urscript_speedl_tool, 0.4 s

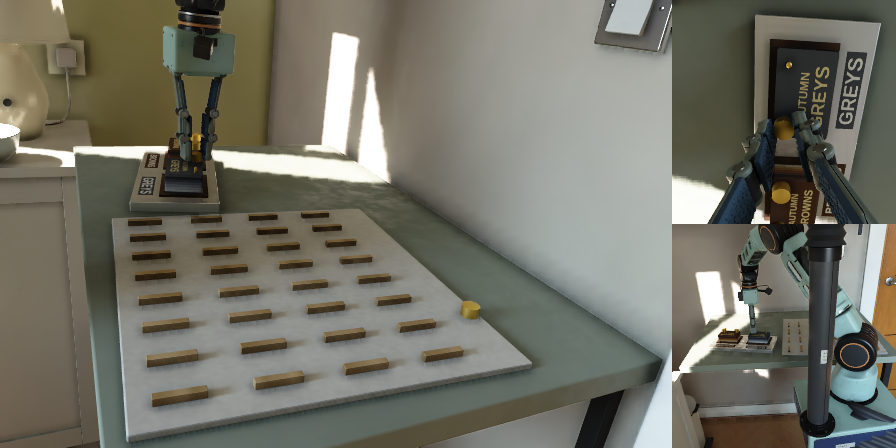R -204 244 890, -1 100 1, -85 -1 -53, 20. Base. Camera 319, 4 37 93, 99 -11 0

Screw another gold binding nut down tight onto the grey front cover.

speedl(in_tool([0.000, 0.000, 0.000, 0.00, -0.01, 0.60]), a=5)
rq_move(191)
set_base([0.000, 0.000, 0.000])
